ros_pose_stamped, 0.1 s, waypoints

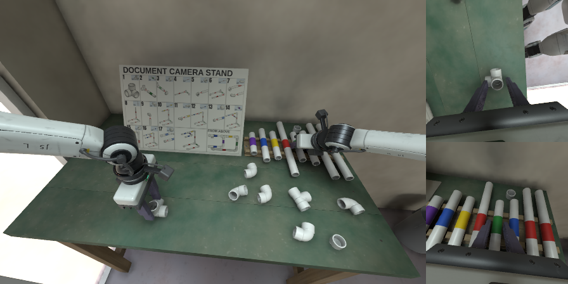R 584 -456 29, 62 -16 -77, -25 -97 0, 36. L 409 124 47, 0 0 -100, -97 25 0, 52. Base. Head -10 44. Camera 151 -14 537, 71 -12 -69, -17 -98 0
right_pose: {position: {x: 0.5840, y: -0.4559, z: 0.0288}, orientation: {x: 0.933, y: -0.122, z: 0.337, w: 0.041}}
right_gripper: {position: 0.0356}
left_pose: {position: {x: 0.4093, y: 0.1236, z: 0.0475}, orientation: {x: 0.612, y: -0.791, z: 0.000, w: 0.000}}
left_gripper: {position: 0.0521}
base: {forward: 0.0000, left: 0.0000, turn_left: 0.000}
head: {pan: -0.174, tilt: 0.767}

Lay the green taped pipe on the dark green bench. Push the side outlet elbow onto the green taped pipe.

right_pose: {position: {x: 0.5836, y: -0.4557, z: 0.0295}, orientation: {x: 0.932, y: -0.124, z: 0.337, w: 0.047}}
right_gripper: {position: 0.0041}
left_pose: {position: {x: 0.4092, y: 0.1236, z: 0.0478}, orientation: {x: 0.616, y: -0.788, z: 0.001, w: 0.003}}
left_gripper: {position: 0.0121}
base: {forward: 0.0005, left: -0.0001, turn_left: 0.000}
